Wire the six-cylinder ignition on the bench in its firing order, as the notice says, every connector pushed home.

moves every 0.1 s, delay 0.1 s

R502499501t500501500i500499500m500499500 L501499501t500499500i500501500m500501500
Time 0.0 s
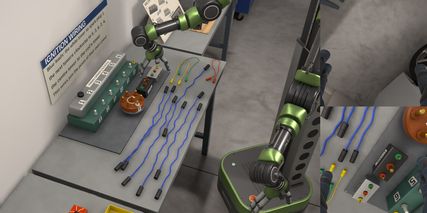C543 R496815652500600500405500470126t500425646i512574647m488574647e559729662 L604815453500600500595500530126t500575645i512426647m488426647e632741520

R497500500499500503500t500509500i500491500m500491500 L500499499499501501500t500491500i500509500m500509500
R489502499498499507500t500512500i500488500m500488500 L498500495497502502500t500488500i500512500m500512500
R487503495498499509500t500511499i500489499m500489499 L495502498496502503500t500489500i500511500m500511500
R491502491497500509500t500510499i500490499m500490499 L491505506496502503500t500489500i500511500m500511500
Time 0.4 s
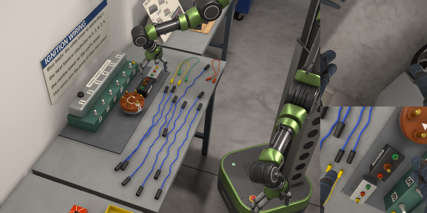C543 R493816652496600499405496469111t500435646i512563647m488563647e559729662 L603815452499600499596501529112t500565646i512436647m488436647e632741520

R497500483496501511500t500511500i500489500m500489500 L485510521496501503500t500489500i500511500m500511500
R501498474494501513500t500505501i500496501m500496501 L479515535496502504500t500497500i500502500m500502500
R507494467492502516500t500517501i500487501m500487501 L476519548495502505500t500485501i500511501m500511501
R514490462490502518500t500503500i500498500m500498500 L475521556495502506500t500498500i500500499m500500499
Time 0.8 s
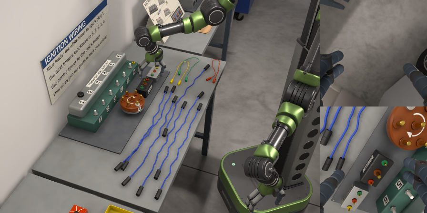C543 R491816645484599495406483470091t500446646i512554647m488554647e565735662 L598819459495600494596506527093t500556646i512445647m488445647e632744526

R524484461489502519500t500513500i500489500m500489500 L477520563495501507500t500488500i500510500m500510500
R533478462488502520500t500496499i500502499m500502499 L481518566495500508500t500502499i500499499m500499499
R543474467488503519500 L486516569496500509500t500503499i500499500m500499500
R552472473489504517500 L491513570497499510500i500498500m500498500
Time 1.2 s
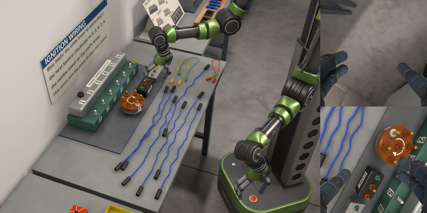C543 R498811632463592484411460476076t500453646i512547647m488547647e583748662 L590826478488599488596515526080t500548646i512451647m488451647e637753541

R560474483491505513500 L497509572499499510500i500499500m500499500
R564479494493506510500 L502505572500498510500
R565490506495508505500t500499500 L506501572501498510500
R563501517497510501500 L510497571502497510500
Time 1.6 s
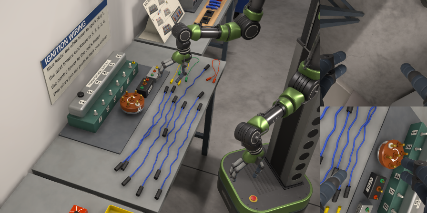C543 R516803627449583479417446485084t500449645i512550646m488550646e607758667 L588829501477596486593526527085t500552645i512450647m488450647e648759558

R559512526498511496500 L514493570504497510500
R556519531499512492500 L517490569505497510500
R554523532498512489500 L519486568507497510500
R555524531496512487500 L521483567508497509500
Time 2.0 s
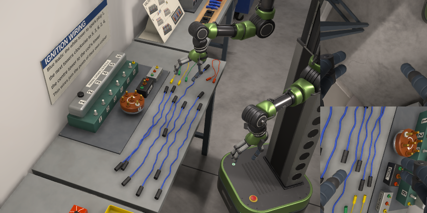C543 R535807635450585483414449497084t500449645i512550646m488550646e626761674 L592827524467594488589535531085t500552645i512450647m488450647e664761571

R557521527493512487500 L522481565510497508500
R559514523490512487500 L523480564511498508500
R558506517487512488500 L523480564513499507500
R554497510485511490500 L523481565515500505500
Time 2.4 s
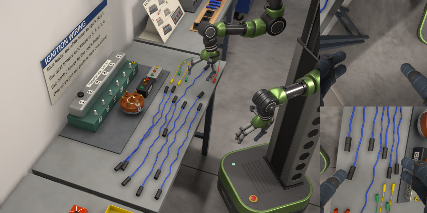C543 R554813643460590482408462513084t500449645i512550646m488550646e641760679 L599821545459591496584539537085t500552645i512450647m488450647e681758580

R545492505486509492500 L521485564516502503500
R534490501488506495500 L519491562517505501500
R521493500492504497500 L514496554515506500500
R511496499 L510500542513506499500
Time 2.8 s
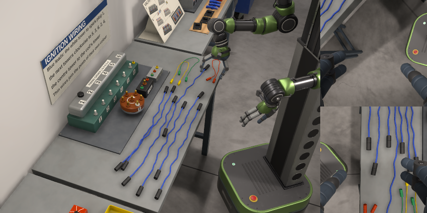C543 R568811645466590472407473527084t500449645i512550646m488550646e654757679 L605816566456589512584535542085t500552645i512450647m488450647e694754583

L505502527509505499500
L503503515
hold
hold
